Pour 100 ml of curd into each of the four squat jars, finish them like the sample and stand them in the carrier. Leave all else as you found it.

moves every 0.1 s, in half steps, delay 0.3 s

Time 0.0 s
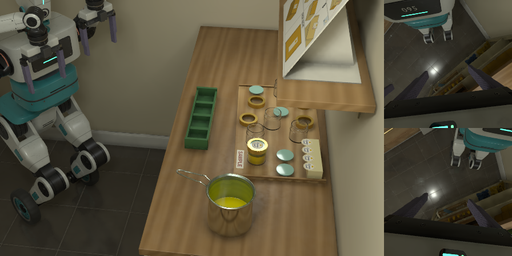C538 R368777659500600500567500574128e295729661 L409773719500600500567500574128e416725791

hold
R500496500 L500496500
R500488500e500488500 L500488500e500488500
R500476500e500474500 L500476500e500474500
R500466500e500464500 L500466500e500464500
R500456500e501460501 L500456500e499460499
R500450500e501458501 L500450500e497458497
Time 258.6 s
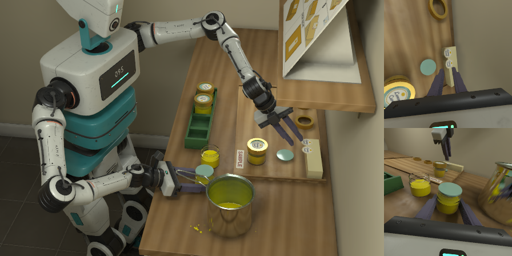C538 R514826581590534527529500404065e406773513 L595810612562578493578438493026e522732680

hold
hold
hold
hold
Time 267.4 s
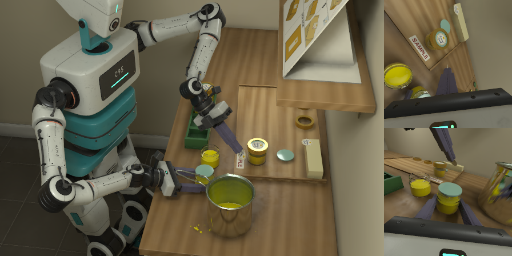C538 R514826581590534527529500404065e406773513 L532801588558573465563432463000e518720676

L422510475501514499500
L443520481500510500500
L470526491
L491528497499502501521
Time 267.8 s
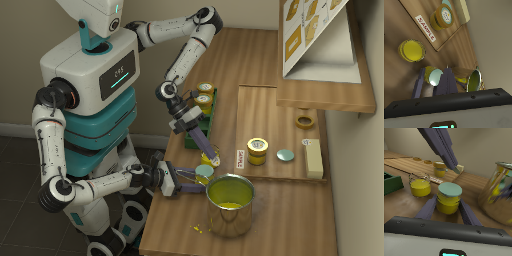C538 R514826581590534527529500404065e406773513 L512803581556572458557431456000e514720665

L500516500
hold
hold
hold
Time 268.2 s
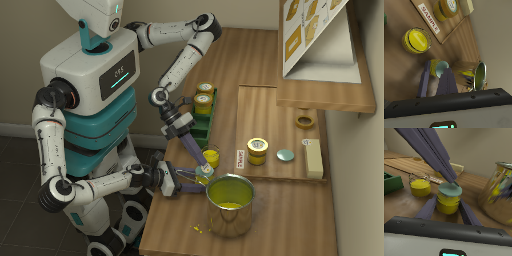C538 R514826581590534527529500404065e406773513 L510807580555572457557430456000e514723662

hold
L500500500501500501500
L500502500506500506500
L503504500510500510500
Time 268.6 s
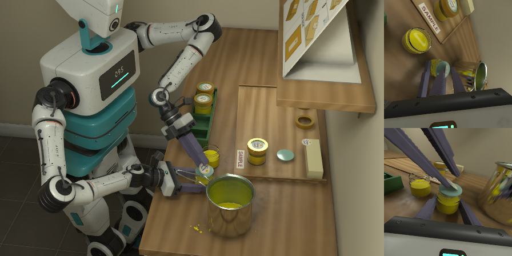C538 R514826581590534527529500404065e406773513 L510807581554572457557431456021e514723662

L503504500514500517500
L500504500519500524500
L499506501520500528500e500496506
L497506500520500528500
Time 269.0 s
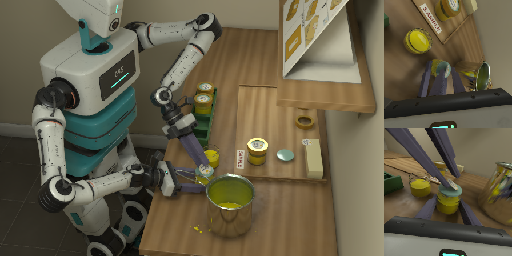C538 R514826581590534527529500404065e406773513 L510808581549579462562439451021e514722663

L497506500522500526500
L497508503523500528500
L496510504520500528500
L494508503519500527500
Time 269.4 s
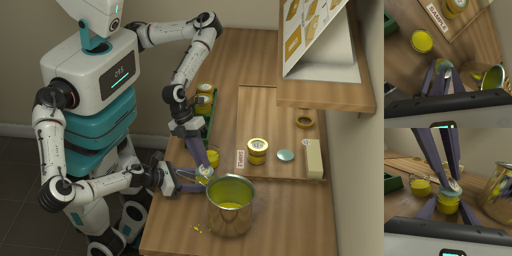C538 R514826581590534527528500404065e406773513 L510809581531592476572461443021e515723663

L497506503516500521500
L499504501512500514500
hold
L500502500501500501500
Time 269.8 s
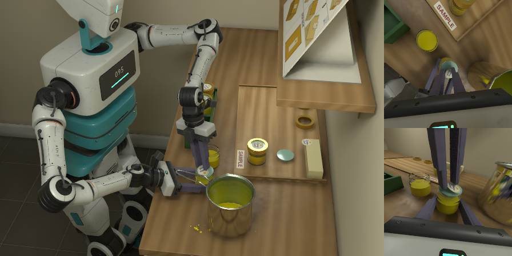C538 R514826581590534527529500404065e406773513 L509811581510599492578487439021e515728660

L500500500
hold
hold
hold
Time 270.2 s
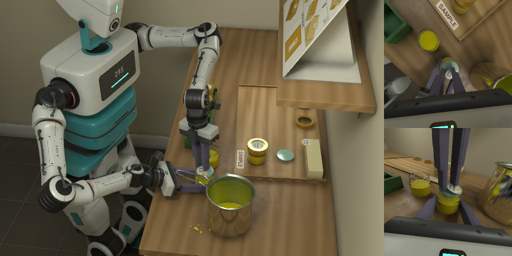C538 R514826581590534527529500404065e406773513 L509811581508599493578489439021e515730659

hold
hold
hold
L504500504
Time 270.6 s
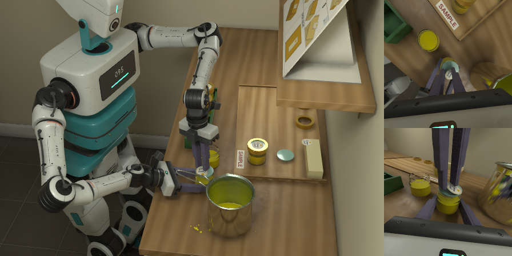C538 R514826581590534527529500404065e406773513 L509811581509599493578489439021e515729659

L507500510
L510500513
L509500511
L504502507506500506500e499498499
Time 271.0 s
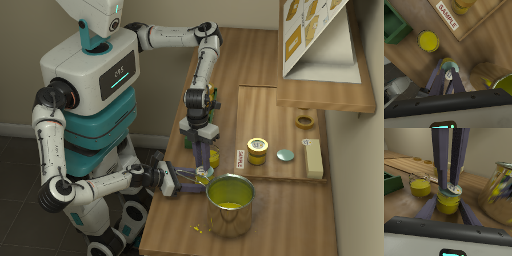C538 R514826581590534527529500404065e406773513 L510811582509599493578489439021e515729660

L500504503510500513500
L497506500513500515500
L496508501514500517500
L497510503512500514500
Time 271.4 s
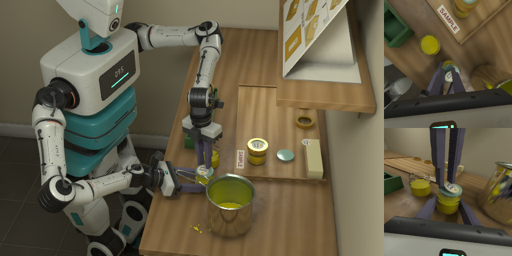C538 R514826581590534527529500404065e406773513 L511812584502600498579497438021e515730660

L496512504507500510500
L497510503
hold
hold
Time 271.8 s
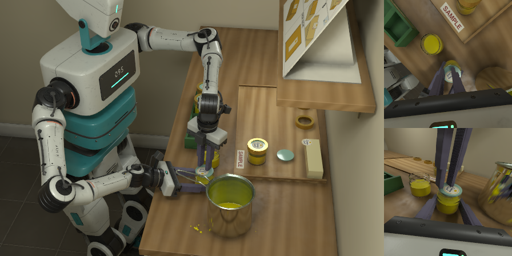C538 R514826581590534527529500404065e406773513 L510813584494600505578508439021e514734655

hold
hold
hold
hold
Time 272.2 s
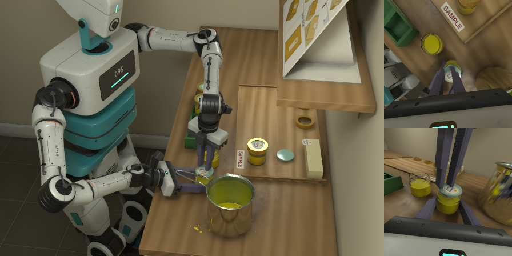C538 R514826581590534527529500404065e406773513 L510813584494600505579508439021e514734655

L497502503
L496494501
L484494496
L474498489
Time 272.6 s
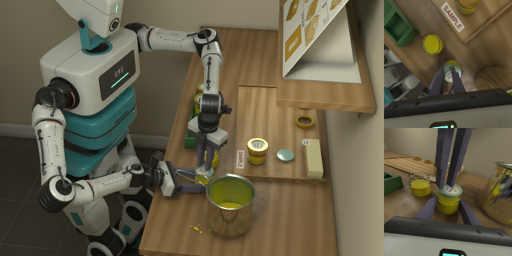C538 R514826581590534527529500404065e406773513 L510813584494600505578508439021e514734655

L479506490
L489510495
L500508500
L503506503
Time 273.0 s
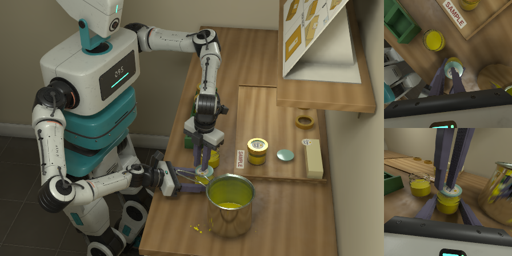C538 R514826581590534527529500404065e406773513 L506813583494600506578508439021e513734653

L506506506
L507506507
L506510506
L504514504
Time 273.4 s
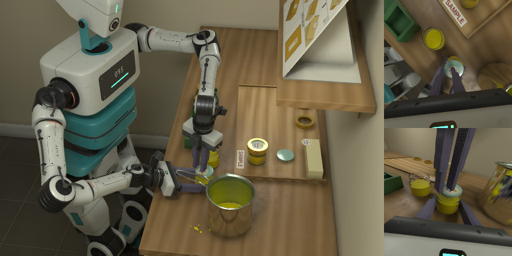C538 R514826581590534527529500404065e406773513 L506813583494600505578508438021e513734654

hold
hold
hold
L504514504
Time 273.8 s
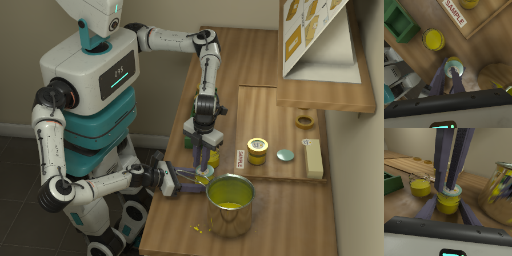C538 R514826581590534527528500404065e406773513 L506813583494600505578508438021e514734654

hold
hold
hold
hold
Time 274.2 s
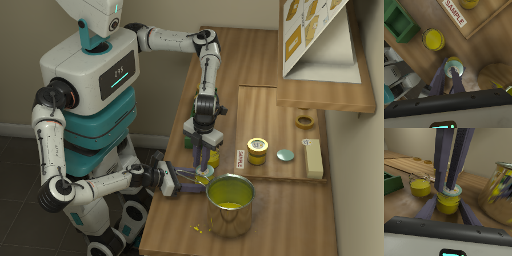C538 R514826581590534527528500404065e406773513 L507813583494600505578508438021e514734654

hold
hold
hold
hold
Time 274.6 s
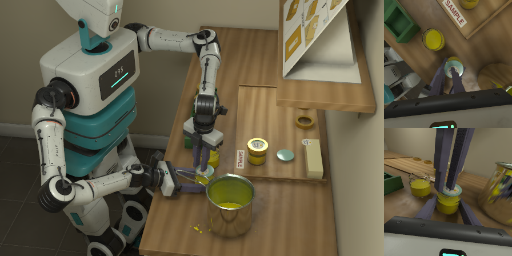C538 R514826581590534527528500404065e406773513 L507813583494600505578508438021e514734654

hold
L504496504e499492501
L510480510501498501540e500480508
L534470528494488500540
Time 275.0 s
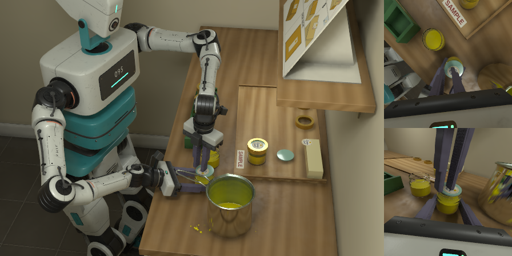C538 R514826581590534527528500404065e406773513 L507813583494600505578508438021e514734654

L560470547490476499540
R500500500500500500500 L575480558487470499540
L579488562487468499540
L579490562486468497540e520494592
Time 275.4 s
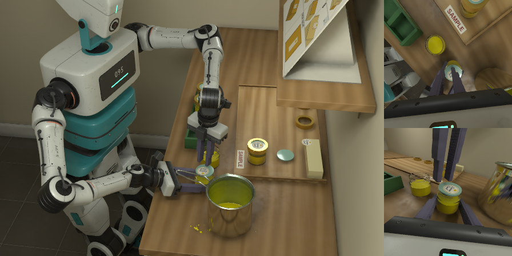C538 R514826581590534527529500404065e406773513 L516807591494600499585505448033e517730663

L579492562487468496525e511492589
L580496564487468496500
L582498562487470499500
L582500562487470499500
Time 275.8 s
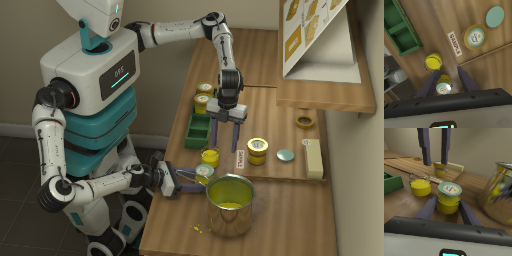C538 R514826581590534527529500404065e405773513 L534805605498599487596498471086e522730684

L582500562487468496500e494506572
L580502564487468496500
L580502564486468497500
L583506564486468497500
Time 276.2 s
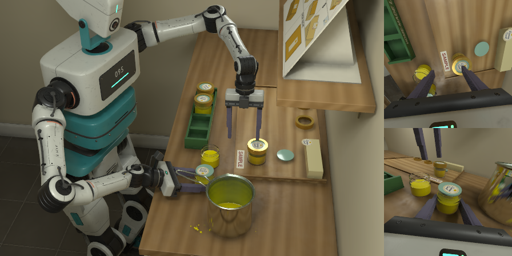C538 R514826581590534527529500404065e405773513 L552805619504597477600495495086e522732702

L583512564487468496500
L580514564487468496500e489512540
L580514564486470497500
L582514565486470497500
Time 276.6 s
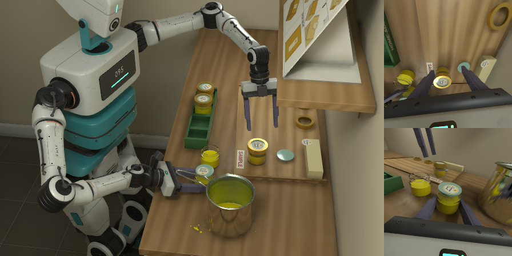C538 R514826581590534527529500404065e405773513 L568806631511595469598494517086e520737715

L582516565487468496500
L583512564487468496500
L583512564487468496500
L580514564486468497500e497512506
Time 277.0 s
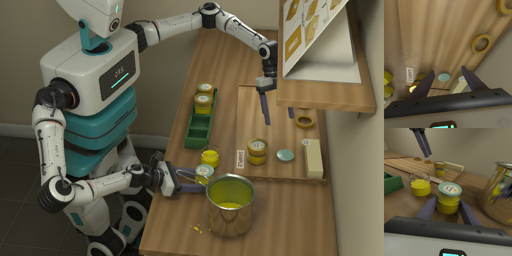C538 R514826581590534527529500404065e405773513 L586810646521591463591495540086e517741721

L576514562489470497500
L560508547491478497500
L540508530494486497500
L520504517497492497500
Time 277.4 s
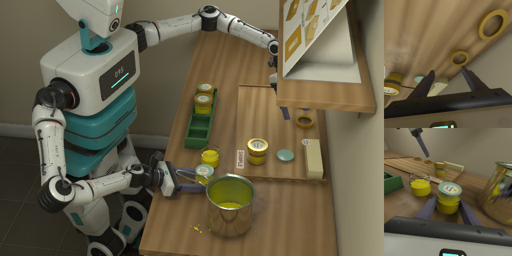C538 R514826581590534527529500404065e405773513 L606813661532586461578499563086e517744722

hold
hold
hold
hold
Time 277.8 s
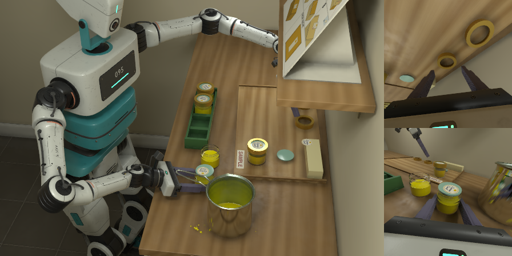C538 R514826581590534527529500404065e405773513 L609814664535585460575500567086e518746722

hold
hold
L504514496
L507530493
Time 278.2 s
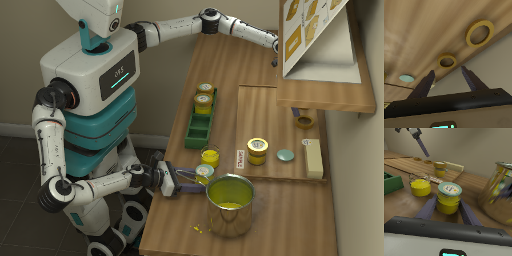C538 R514826581590534527529500404065e405773513 L609813664535585461575500567086e518746722

L507544490
L506548491
L504540496
L503530497
